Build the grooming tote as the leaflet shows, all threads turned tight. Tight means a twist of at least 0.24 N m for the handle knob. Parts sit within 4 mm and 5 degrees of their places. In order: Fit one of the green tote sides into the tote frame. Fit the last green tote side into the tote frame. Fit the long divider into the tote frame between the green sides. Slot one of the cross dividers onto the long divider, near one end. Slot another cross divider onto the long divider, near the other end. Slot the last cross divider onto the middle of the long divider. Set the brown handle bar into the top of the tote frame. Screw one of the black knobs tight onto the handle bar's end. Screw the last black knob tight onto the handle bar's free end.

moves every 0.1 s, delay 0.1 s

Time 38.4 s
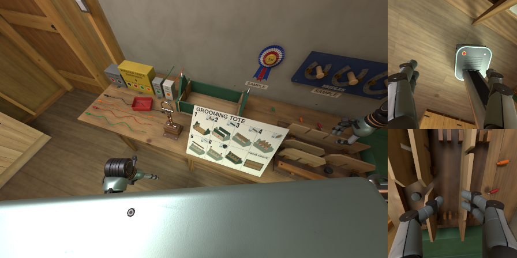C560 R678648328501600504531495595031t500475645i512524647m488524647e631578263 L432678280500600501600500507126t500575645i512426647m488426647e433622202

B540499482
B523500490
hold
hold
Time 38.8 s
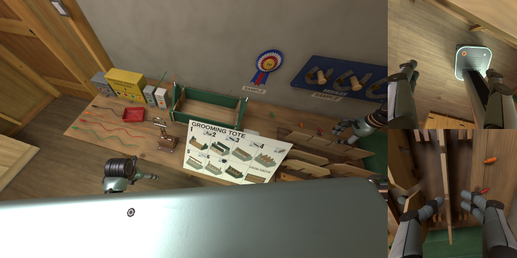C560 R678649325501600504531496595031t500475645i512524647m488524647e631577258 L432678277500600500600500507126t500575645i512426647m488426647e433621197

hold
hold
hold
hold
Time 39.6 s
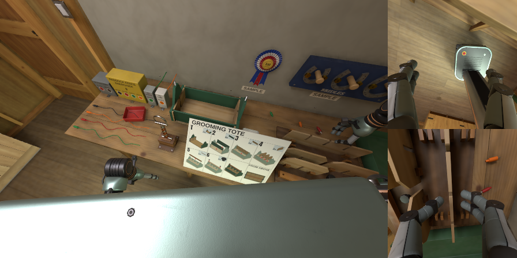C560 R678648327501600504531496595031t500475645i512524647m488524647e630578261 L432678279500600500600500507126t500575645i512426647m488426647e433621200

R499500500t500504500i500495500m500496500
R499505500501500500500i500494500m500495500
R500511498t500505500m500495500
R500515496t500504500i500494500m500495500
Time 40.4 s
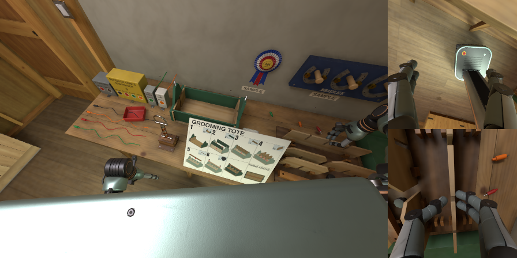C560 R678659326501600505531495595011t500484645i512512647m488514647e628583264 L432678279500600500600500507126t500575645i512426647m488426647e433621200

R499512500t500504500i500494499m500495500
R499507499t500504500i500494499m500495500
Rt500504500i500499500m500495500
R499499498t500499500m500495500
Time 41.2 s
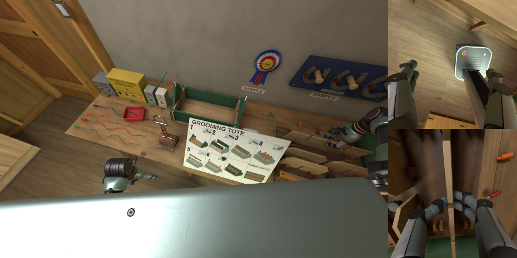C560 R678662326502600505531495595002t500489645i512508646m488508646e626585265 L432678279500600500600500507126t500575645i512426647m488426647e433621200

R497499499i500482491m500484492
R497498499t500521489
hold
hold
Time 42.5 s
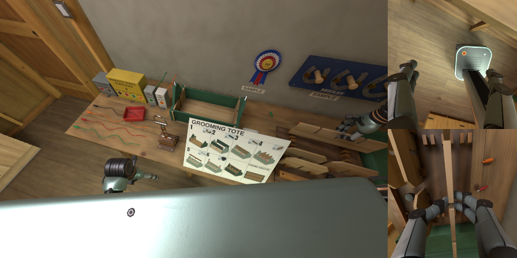C560 R674637329502600504533495594001t500489644i512508646m488508646e634570258 L431678279500600500600500507126t500575645i512426647m488426647e432621200

R459478528499506501500
R454489533499507502500
R455492534500506502500
R454493535500505501500
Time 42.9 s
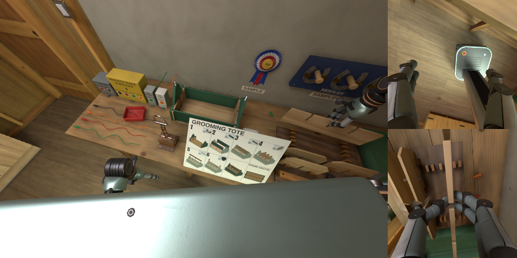C560 R657631341500600503542497591001t500489644i512508646m488508646e629578265 L432678279500600500600500507126t500575645i512426647m488426647e433621200

R454492534500504501500
R454492534501504501500
R453493534
R453493534502502501500
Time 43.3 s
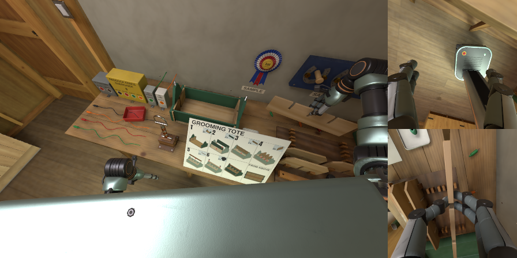C560 R638629356499600504546497589001t500489644i512508646m488508646e618588278 L432678279500600500600500507126t500575645i512426647m488426647e433621199

R454493533
R453493533502500500500
R452492533502500500500
R452491532503499500500
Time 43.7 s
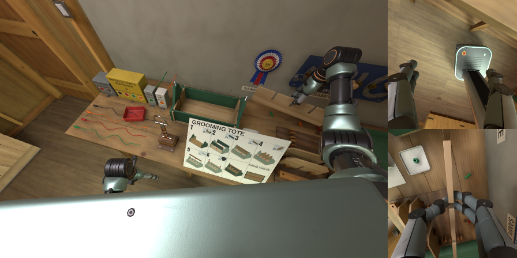C560 R619627370498600506547495588001t500489644i512507646m488508646e604593292 L432678279500600500600500507126t500575645i512426647m488426647e433621199

R452491530503499500500
R451491529503498500500
R450490529503498500500
R450490528504498500500
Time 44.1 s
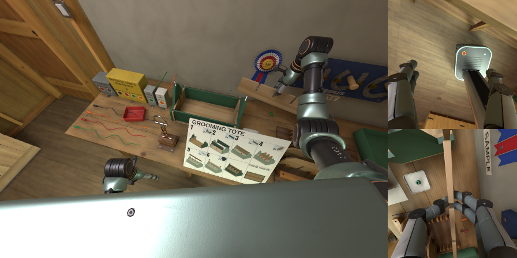C560 R600624382498599510545492589001t500489644i512508646m488508646e589593302 L432678279500600500600500507126t500575645i512426647m488426647e433621199

R449490527504498500500
R449489525504498500500
R449488523503498499500
R448488522503499499500
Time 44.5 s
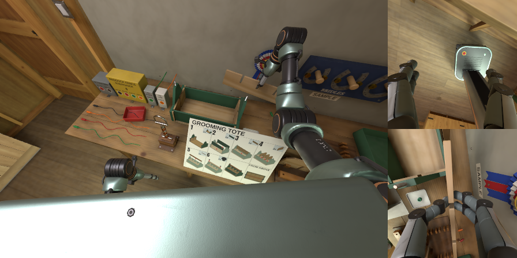C560 R579620393498599515543488590001t500489644i512507646m488508646e574590310 L432678279500600500600500507126t500575645i512426647m488426647e433621199

R448488520503499499500
R446488519503499500500
R445488517503499500500
R444489515503499499500
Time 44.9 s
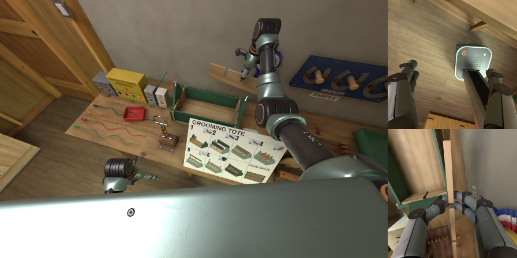C560 R554615402499598518541484590001t500489644i512507646m488508646e559584315 L432678279500600500600500507126t500575645i512426647m488426647e433621199

R444489512
R445491508502501499500
R443493504501502500500
R445499496499504500500
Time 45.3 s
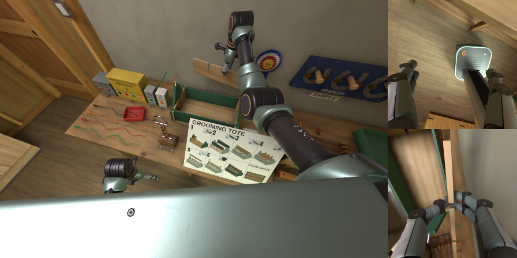C560 R531613406501598520542482589001t500489644i512507646m488508646e545576317 L432678279500600500600500507126t500575645i512426647m488426647e433621199

R447504488497506500500
R460516475495508500500
R474525466493509500500
R492531462491509501500
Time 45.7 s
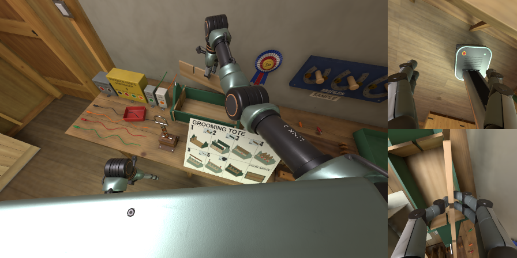C560 R516621395503599511552489584001t500489644i512507646m488508646e535578314 L432678279500600500600500507126t500575645i512426647m488426647e434621199

R504529464492508501500t500520490i500481490
R508525474494505501500
R506519485497503501500
R503510494
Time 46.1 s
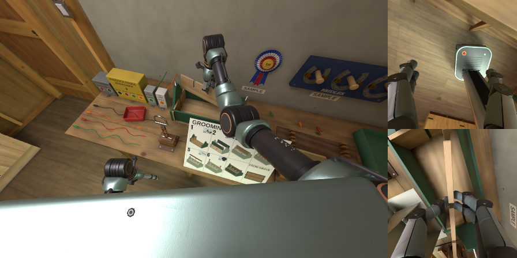C560 R517630386502600504558495581001t500489644i512507646m488508646e534589308 L432678279500600500600500507126t500575645i512426647m488426647e433621199

R501505497499500500500
hold
hold
hold
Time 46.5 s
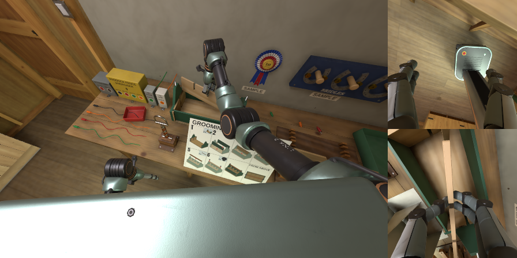C560 R518632386502600503558496581001t500489644i512507646m488508646e535590308 L432678279500600500600500507126t500575645i512426647m488426647e434621199

hold
R502498498
R503497498
hold
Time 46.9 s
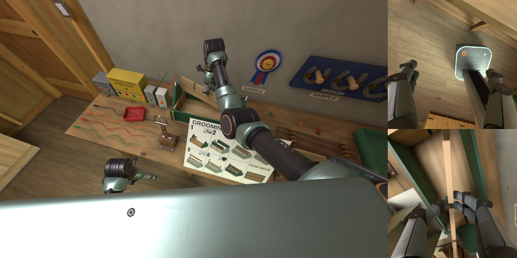C560 R518631386502600503558496581001t500489644i512507646m488508646e535590308 L432678279500600500600500507126t500575645i512426647m488426647e434621199

hold
hold
R501499499500496500500
R501500499500492500500
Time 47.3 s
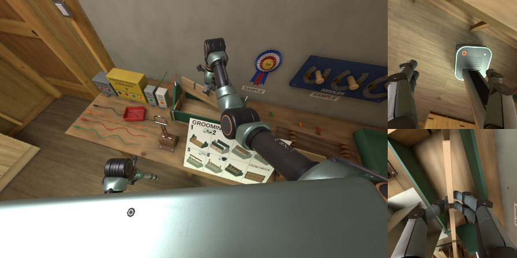C560 R518631386502600503556496583001t500489644i512507646m488508646e535590308 L432678279500600500600500507126t500575645i512426647m488426647e433621199

R501501499500488500500
R501502499500486501500
R502503500500485501500
R502503500500486501500
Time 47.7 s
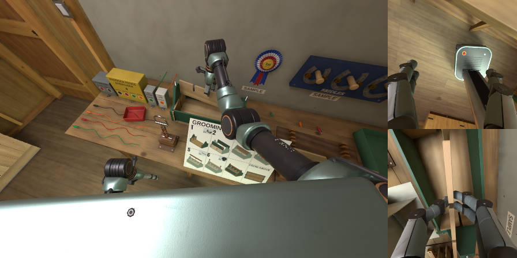C560 R519633386501600504540496591001t500489645i512507646m488508646e536591308 L432678279500600500600500507126t500575645i512426647m488426647e434621199

R501503499500489500500
R500503499500492500500
R500506498
R500507499500498500500
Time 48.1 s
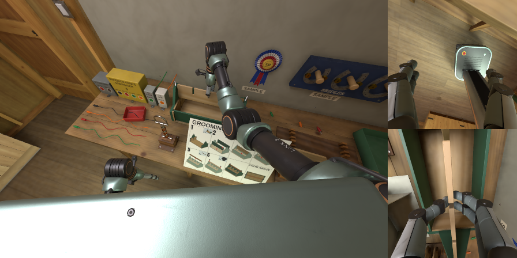C560 R519635386500600504529497596001t500489645i512507646m488508646e536591308 L432678279500600500600500507126t500575645i512426647m488426647e433621199

R501508498
R501506499
R501504499
hold
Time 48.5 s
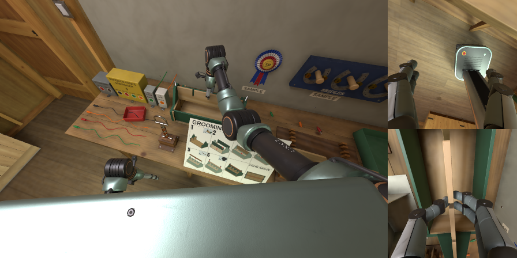C560 R519639386500600503528497596001t500489645i512507646m488508646e536592307 L432678279500600500600500507126t500575645i512426647m488426647e433621199

hold
hold
R500508498
R500519499
R501530499
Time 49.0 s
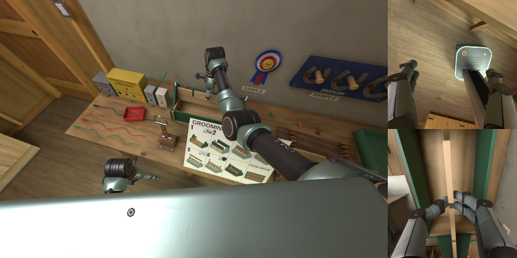C560 R519644387501600503528497596001t500489645i512507646m488508646e537592307 L432678279500600500600500507126t500575645i512426647m488426647e433621199

R501533499
R500536499
R500533499
R500523499
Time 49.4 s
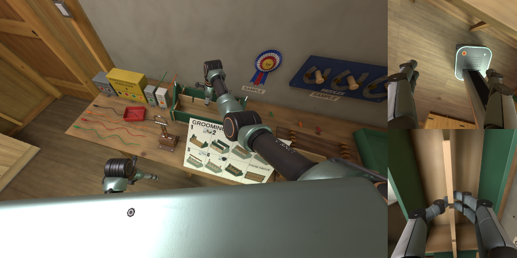C560 R519657387501600503528497596001t500489645i512507646m488508646e538592307 L432678279500600500600500507126t500575645i512426647m488426647e433621199

R500514498
R501506499
hold
hold
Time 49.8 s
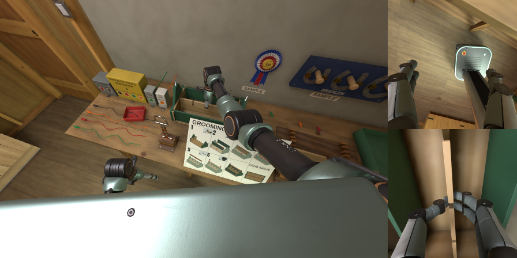C560 R519661387500600504528496596001t500489645i512507646m488507646e538592308 L432678279500600500600500507126t500575645i512426647m488426647e434621199

hold
Rt500515493i500486493m500488495
R500498499t500505498i500495498m500496498
R500497498t500499500i500501500m500501500
R500495499t500498500i500502500m500502500
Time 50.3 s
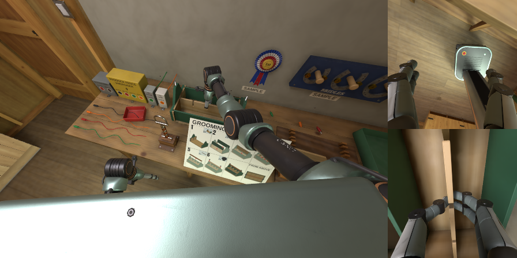C560 R519661387500600503528497596004t500487645i512509647m488509646e538592308 L432678279500600500600500507126t500575645i512426647m488426647e433621199

R501486498t500497500i500503500m500503500
R502475500t500497500i500504500m500504500
R511467503t500487500i500514500m500513500
R523464508500499500500t500488500
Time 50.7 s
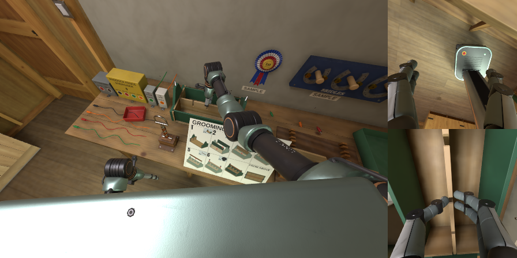C560 R522650388500600504528496596020t500479645i512516646m488516646e538592308 L432678279500600500600500507126t500575645i512426647m488426647e434621199

R538469514t500493500m500510500
R548475517500498500500t500498500
R553480515
R554480512500498500500
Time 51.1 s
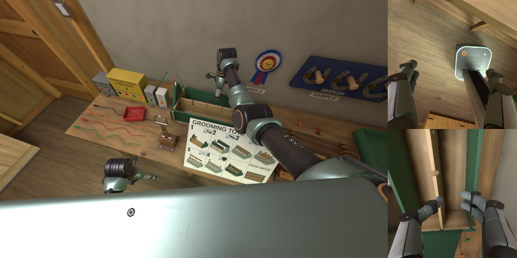C560 R538642394500600504526496596031t500475645i512523646m488523646e548587313 L432678279500600500600500507126t500575645i512426647m488426647e433621199

R555481508
R555482505500498500500
R557485501
R557487497500499500500
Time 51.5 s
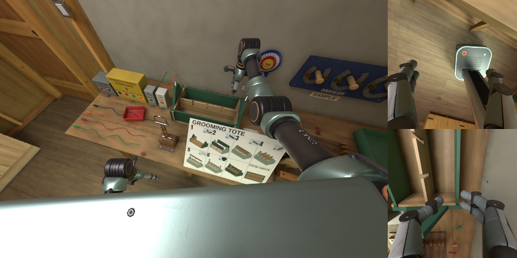C560 R561635397500600503524497597032t500475645i512524646m488524646e561583316 L432678279500600500600500507126t500575645i512426647m488426647e433621199

R558490491500499500500
R556492487
R557494482500499500500
R555496478
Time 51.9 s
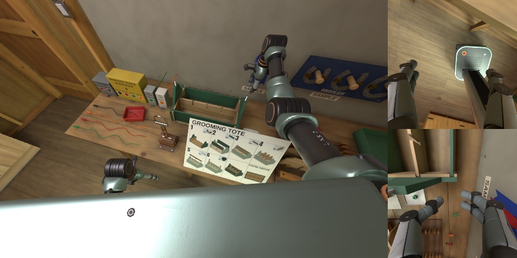C560 R584631393500600503522497597032t500475645i512524646m488524646e574585313 L432678279500600500600500507126t500575645i512426647m488426647e433621199

R553500474500499500500
R551502472500499500500
R550504469499499500500
R549506467499499500500
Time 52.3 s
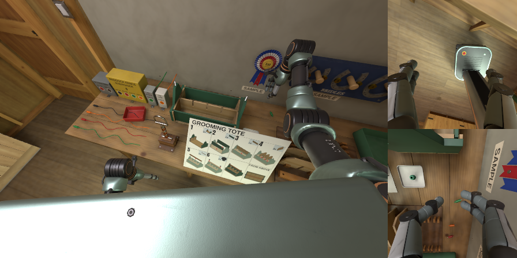C560 R608633381499600503521497598032t500475645i512524646m488524646e589590305 L432678279500600500600500507126t500575645i512426647m488426647e433621199

R547508465
R546508463500499499500
R545509462
R544510463
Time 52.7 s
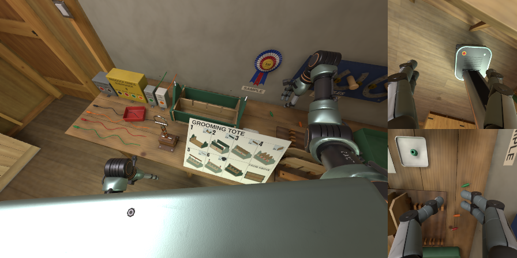C560 R628637367500600503520497598032t500475645i512524646m488524646e604593292 L432678279500600500600500507126t500575645i512426647m488426647e433621199

R544511463499499500500
R543511463
R544511462500499499500
R543511463501499499500
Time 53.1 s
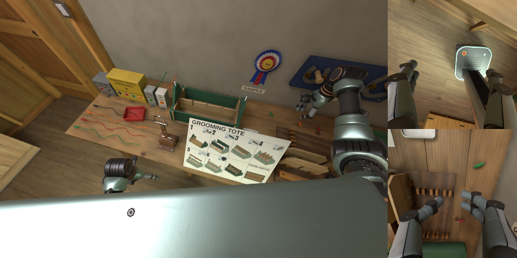C560 R646642352501600502518497598032t500475645i512524646m488524646e617591278 L432678279500600500600500507126t500575645i512426647m488426647e433621199

R544511463501498499500
R544510465
R544509467501498500500
R540508471
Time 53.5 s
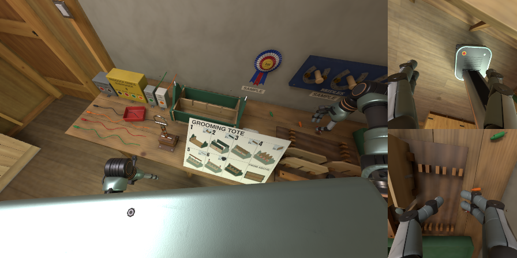C560 R665647339501600504516496599032t500475645i512524646m488524646e625584268 L432678279500600500600500507126t500575645i512426647m488426647e433621200

R533506477501499500500
R522503485
R511501492
hold
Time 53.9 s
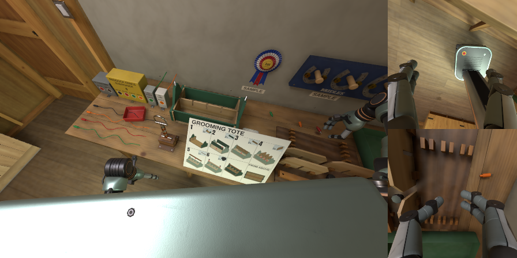C560 R673649334500600504515496599032t500475645i512524646m488524646e627582266 L432678279500600500600500507126t500575645i512426647m488426647e432621200

hold
hold
hold
R499498499500499500500
B499500495
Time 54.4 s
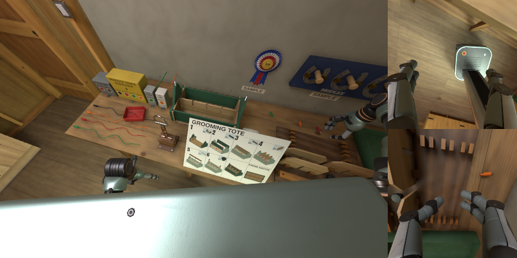C560 R673649334501600504515496599032t500475645i512524646m488524646e627582266 L432678279500600500600500507126t500575645i512426647m488426647e433621200

B494502481
B489504463
B485506449
B484507447
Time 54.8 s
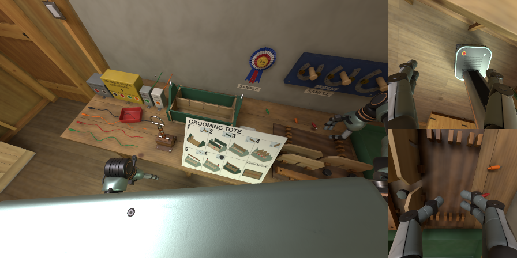C560 R673649333501600504514496599032t500475645i512524646m488524646e628582261 L432678278500600500600500507126t500575645i512426647m488426647e432621198

B486506456
B492503474
hold
hold
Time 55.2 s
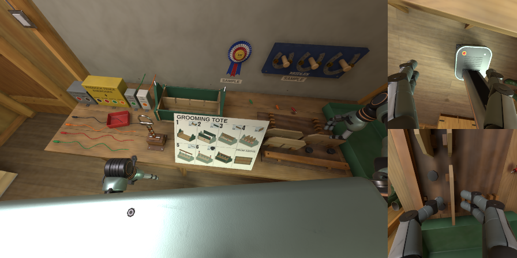C560 R673648335500600505514495599032t500475645i512524646m488524646e627582268 L432678280500600500600500507126t500575645i512426647m488426647e433621202

hold
hold
hold
hold
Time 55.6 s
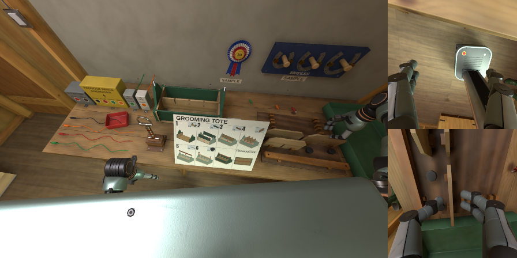C560 R673649334500600504514496599032t500475645i512524646m488524646e627582266 L432678279500600500600500507126t500575645i512426647m488426647e433621199

hold
hold
hold
R499505500t500505500i500495500m500496500
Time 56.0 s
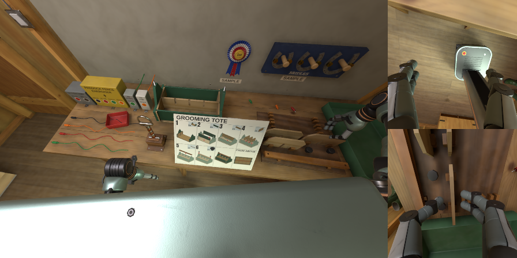C560 R673649334500600504514496599032t500475645i512524646m488524646e627582267 L432678279500600500600500507126t500575645i512426647m488426647e433621200

R498510499
R498514499500501500500m500496500
R498515499t500505500i500495500m500496500
R498516500t500505500i500495500m500496500
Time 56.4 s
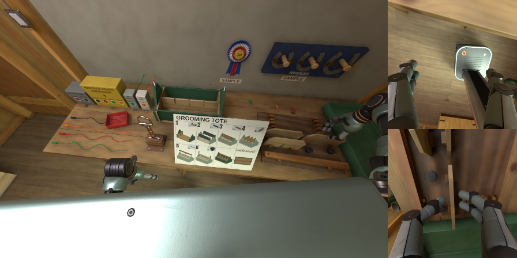C560 R673654334500600504515496599022t500480645i512519646m488519646e625584269 L432678279500600500600500507126t500575645i512426647m488426647e433621200

R499515500i500495500m500496500
R499514499t500505500i500495500m500496500
R500512499t500505500i500495500m500496500
R499507499i500495500m500496500
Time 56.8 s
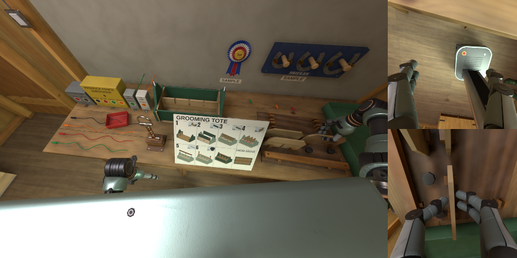C560 R673660334500600504515496599012t500485645i512513647m488515646e623587272 L432678279500600500600500507126t500575645i512426647m488426647e433621200

Rt500505500i500495500m500496500
Rt500499500i500499500m500496500
Rt500499500m500496501
Ri500500499m500495500
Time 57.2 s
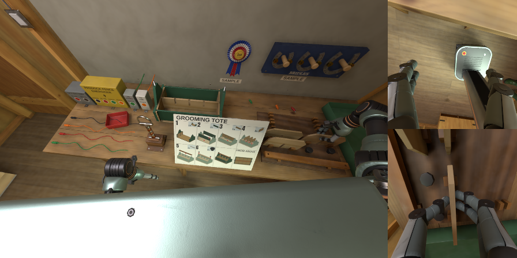C560 R673662334500600504515496599007t500487646i512511647m488511647e622587272 L432678279500600500600500507126t500575645i512426647m488426647e433621200

Rt500502499i500498499m500500499
Rt500511496i500492497m500494497
R498499499t500519491i500486494m500488494
Rt500523488i500482492m500483492
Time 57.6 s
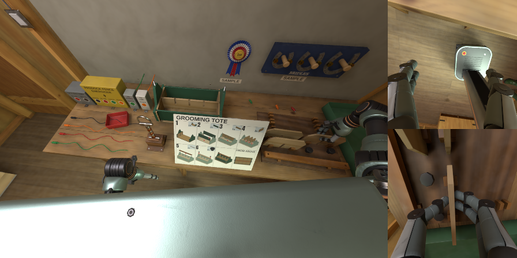C560 R672662334500600504515496599004t500489645i512510646m488510646e622587272 L432678279500600500600500507126t500575645i512426647m488426647e433621200

hold
Ri500482492
hold
R499497499
R498496500
R498489500
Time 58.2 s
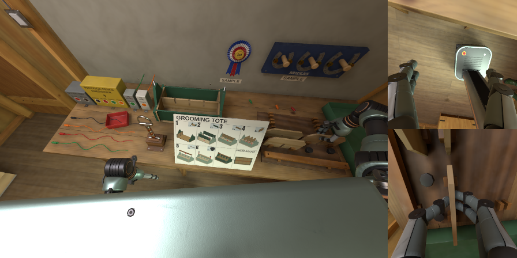C560 R672661335500600504515496599003t500489645i512509646m488510646e622587272 L432678279500600500600500507126t500575645i512426647m488426647e433621200

R499478500
R499465499
R497453500
R492448504501499500500
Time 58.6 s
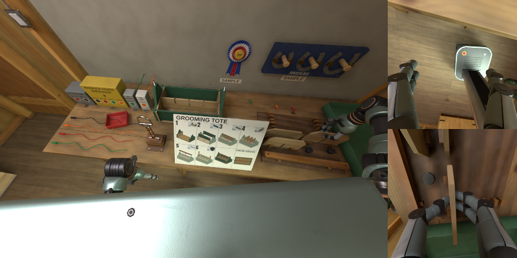C560 R672652335501600504515496599003t500489645i512509646m488510646e627582267 L432678279500600500600500507126t500575645i512426647m488426647e433621199

R483448510501498501500
R471459519502496502500
R461474528503494502500
R454484534503493502500
